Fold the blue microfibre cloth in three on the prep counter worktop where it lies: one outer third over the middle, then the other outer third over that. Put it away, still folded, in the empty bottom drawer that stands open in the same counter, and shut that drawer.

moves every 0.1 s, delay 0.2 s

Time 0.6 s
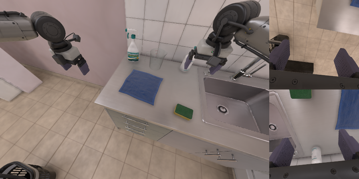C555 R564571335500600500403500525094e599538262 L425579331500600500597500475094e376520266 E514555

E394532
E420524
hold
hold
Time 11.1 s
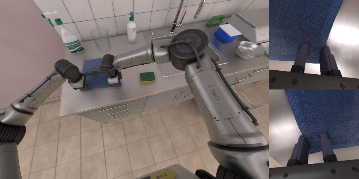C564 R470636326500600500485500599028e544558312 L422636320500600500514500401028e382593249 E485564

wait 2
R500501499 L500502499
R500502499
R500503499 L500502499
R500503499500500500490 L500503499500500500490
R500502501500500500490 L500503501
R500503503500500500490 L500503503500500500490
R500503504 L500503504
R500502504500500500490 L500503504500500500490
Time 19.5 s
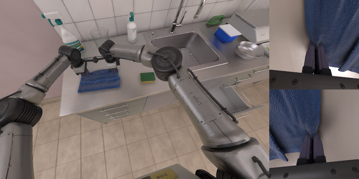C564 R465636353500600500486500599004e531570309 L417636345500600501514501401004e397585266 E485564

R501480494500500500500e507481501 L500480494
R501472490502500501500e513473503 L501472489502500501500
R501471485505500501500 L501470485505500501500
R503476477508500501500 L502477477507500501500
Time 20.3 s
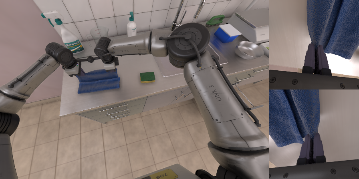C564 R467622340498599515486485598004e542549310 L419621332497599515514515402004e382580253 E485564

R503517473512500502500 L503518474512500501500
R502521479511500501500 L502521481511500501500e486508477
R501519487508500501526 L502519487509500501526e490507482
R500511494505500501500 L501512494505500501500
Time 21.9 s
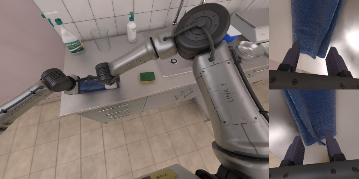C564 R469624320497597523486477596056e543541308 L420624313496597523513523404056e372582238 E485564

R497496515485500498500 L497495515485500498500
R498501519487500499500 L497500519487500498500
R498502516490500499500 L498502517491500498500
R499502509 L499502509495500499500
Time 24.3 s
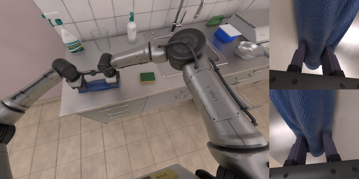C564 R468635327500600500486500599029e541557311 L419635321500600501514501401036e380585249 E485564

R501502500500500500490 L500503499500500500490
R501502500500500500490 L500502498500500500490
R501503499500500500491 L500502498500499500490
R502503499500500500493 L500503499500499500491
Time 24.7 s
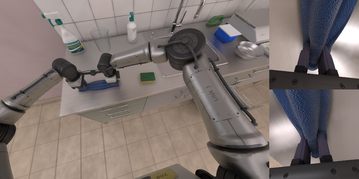C564 R467634327500600500486500599015e541557311 L419635321500600500514500401019e380585249 E485564

R502503499500500499493 L499503499500500500492
R501503499500500499493 L499503499500500500493
L499503498500500500493
L500503498499500500493
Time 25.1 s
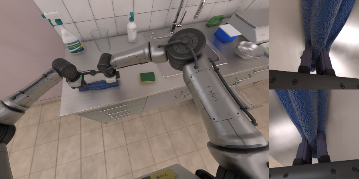C564 R467634327500600500486500599013e541557311 L419634321500600501514501401013e380585249 E485564

R502501499 L500501498499500501493
R502492498 L500491496
R504481495 L502479493500500500500
R509469488 L509466486
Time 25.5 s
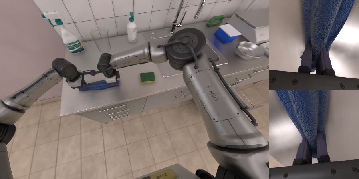C564 R468633327500600500486500599013e542556311 L420633320500600500514500401013e380585249 E485564

R516462481 L517461478
R525469473500499500500 L527471469500498500500
R533482466499497500500 L534484462500497500500
R537493462499496500500e533479497 L539494458499497500500e498497497
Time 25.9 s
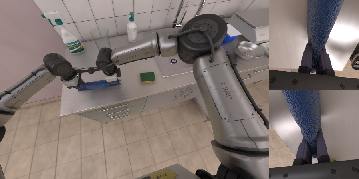C564 R474620319500600501485499599013e550545310 L426620312500600501515501401013e377580246 E485564

R538498462 L540498458499497500500e499498500
R538499463500497499500 L539500458500497500500
R538500463500497499500 L539501458500497500500
R538500462499497500500 L540501458499497500500
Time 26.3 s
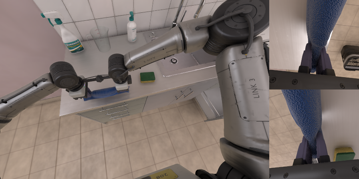C564 R489617304500600501481499598013e563536309 L442617295499600501519501402013e377579246 E485564

R538500462499497500500 L540500458499497500500
R537500463500496500500e523489494 L539500459500497500500
R534501466e519490494 L537500461500497500500
R527501473499498499500e515494496 L530501468499497500500
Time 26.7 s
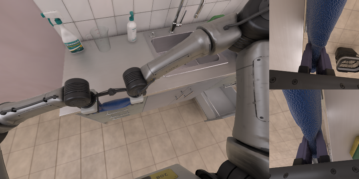C564 R505617288499600501477499597013e575532307 L458618277499600501523501403012e382581252 E485564

R520500481499498499500 L522501477
R510500489 L511500488500498499500
R503500496
L499500499500499500500
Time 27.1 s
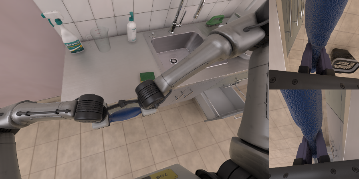C564 R514618279500600500475500597013e580531305 L468618267499600500525500403012e388582258 E485564

R500500501500499500500 L500500500
hold
R500500500 L500500500500499500500
B500498500
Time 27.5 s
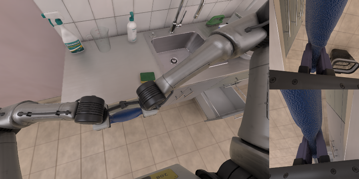C564 R514618279500600500475500597013e580531305 L468618267499600500525500403012e388582258 E485564

B500495500
R501500500500499500500 L501500501 B500490500
B500486500
B500482500
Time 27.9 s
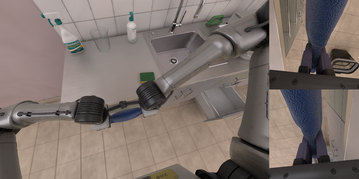C564 R514618279500600500475500597013e579531305 L468618267499600500526500403012e387582258 E485564

B500478500
B500474500
B500471500
B500467500
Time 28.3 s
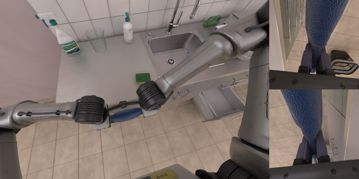C564 R514618279500600500475500597013e580531305 L468618267499600500526500403012e388582258 E485564

B500463500
B500460500
B500457500
B500453500
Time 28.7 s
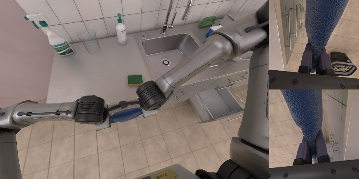C564 R514618279500600500475500597013e580531305 L468618267499600500526500403012e388582258 E485564

B500449500
B500446500
B500444500
B500441500
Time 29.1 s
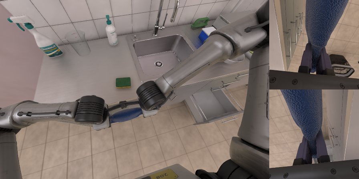C564 R514618279500600500475500597013e580531305 L468618267500600500526500403012e388582258 E485564

B499439500
B499436500
B500434500
B501431500
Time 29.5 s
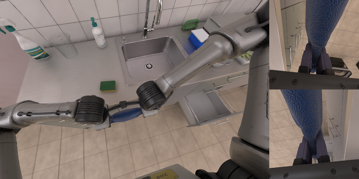C564 R514618279500600500475500597013e580531305 L468618267499600500526500403012e388582258 E485564

B500430500
B499428500
L500500498500499500500 B500426499
B500425499
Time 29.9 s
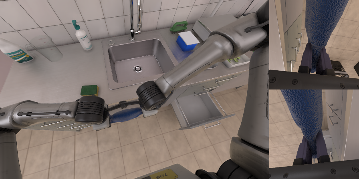C564 R514618279500600500475500597013e580531305 L468618267499600500526500403012e388582258 E485564

B500424500
B500423500
B500422500
B500422500
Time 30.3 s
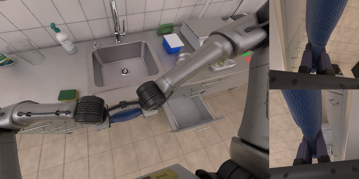C564 R514618279500600500475500597013e580531305 L468618267499600500526500403012e388582258 E485564

B500422500
B500422500
L500500500 B500421500
B500422500
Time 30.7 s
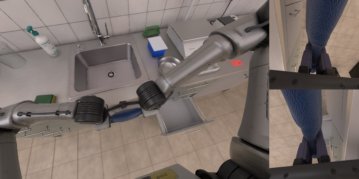C564 R514618279500600500475500597013e580531305 L468618267499600500526500403012e388582258 E485564

B500422500
B500423500
B500424500
B500425500
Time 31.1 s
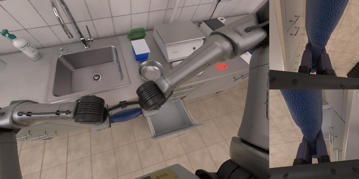C564 R514618279500600500475500597013e580531305 L468618267499600500526500403012e388582258 E485564

B500427500
B500428500
R499500500 B500430500
B500432500
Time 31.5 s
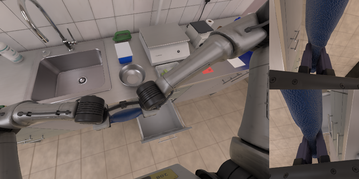C564 R514618279500600500475500597013e580531305 L468618267500600500526500403012e388582258 E485564

B500434500
B500436500
B500438499
B500441499
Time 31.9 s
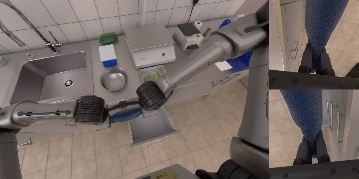C564 R514618279500600500475500597013e577531305 L468618267500600500526500403012e385582258 E485564

B500444500
B500448500
B500451500
B500453500
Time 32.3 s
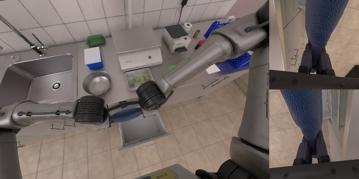C564 R514618279500600500475500597013e577531305 L468618267500600500526500403012e385582258 E485564

B500456500
B500460500
B500464500
B500468500
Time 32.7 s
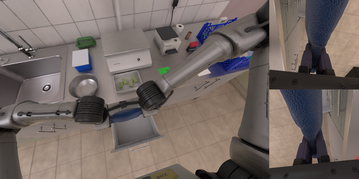C564 R514618279500600500475500597013e580531305 L468618267500600500526500403012e388582258 E485564

B500471500
B500475500
B500479500
B500483500
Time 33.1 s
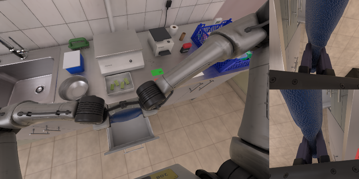C564 R514618279500600500475500597013e580531305 L468618267500600500526500403012e388582258 E485564

B500487500
B500491500
B500495500
hold
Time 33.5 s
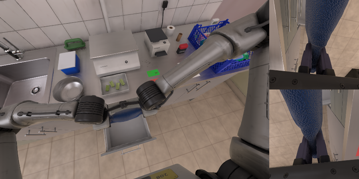C564 R514618279500600500475500597013e580531305 L468618267500600500526500403012e388582258 E485564

hold
hold
hold
hold
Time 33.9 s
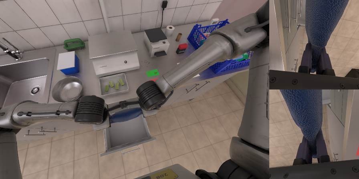C564 R514618279500600500475500597013e580531305 L468618267499600500526500403012e388582258 E485564

R500511497 L500511496
R499523493 L499523492
R499537488 L499536488
R499545486e474531514 L499544485
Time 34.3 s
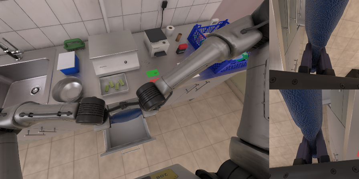C564 R514622278500600500475500597013e577534307 L468623266499600500526500403012e387585257 E485564

R500549484e473538514 L499549483
R500550483500499500500e474544513 L499549482500499499500
R500550481e477551511 L500549481
R501549480e489563509 L500549479
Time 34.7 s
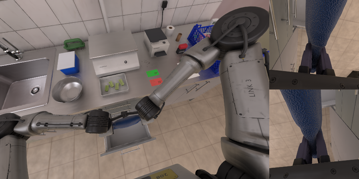C564 R514642271500600500474500597013e567550313 L468643259500600500526500403012e386598252 E485564

R502549478e494568505 L501549478e500519490
R503548477e500571499 L503548477e502529482
R502548477e505573494 L502546478
R502548477e509572488 L502548476
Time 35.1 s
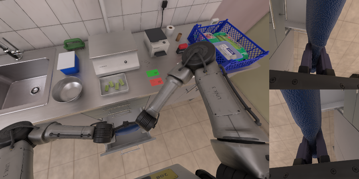C564 R514666261500600500474500597013e563578315 L468666249500600500526500403012e387610245 E485564

R503549479e512567483 L502548479
R502549483e508556481 L502549483
R502551487e509550479 L502550487
R501551490e510545478 L501552490
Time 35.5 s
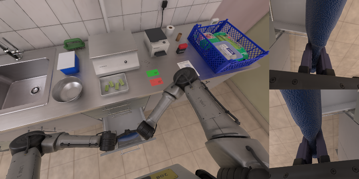C564 R515684254500600500474500597013e567606309 L469684241500600500526500403012e389622237 E485564

R501552494 L500552494
R500553498 L500552498
R499552503e507532478 L499552503
R498552506 L498552507
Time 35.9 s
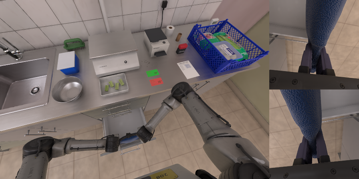C564 R515709251500600500474500597013e569622300 L469709238500600500526500403012e393631232 E485564

R499551510 L497551510
R496550515 L496550515
R494548520 L494548520e521512506
R494547523 L494547522
